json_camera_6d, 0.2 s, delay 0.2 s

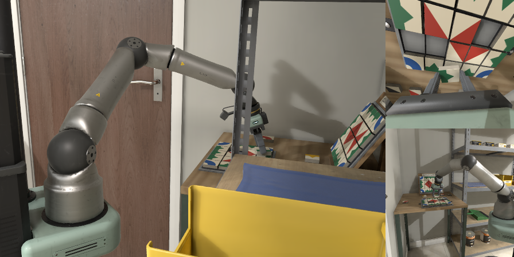R 231 63 1256, 32 91 26, -1 -27 96, 47. Base. Camera 443, 3 -96 -27
{"arm": {"position": [0.231, 0.063, 1.256], "rotation": [-0.949, 0.308, 0.071, -0.015, -0.269, 0.963], "gripper": 0.047}, "base": [0.000, 0.000, 0.000]}

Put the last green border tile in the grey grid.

{"arm": {"position": [0.161, 0.091, 1.189], "rotation": [-0.917, 0.237, 0.321, 0.262, -0.247, 0.933], "gripper": 0.037}, "base": [0.000, 0.000, 0.000]}
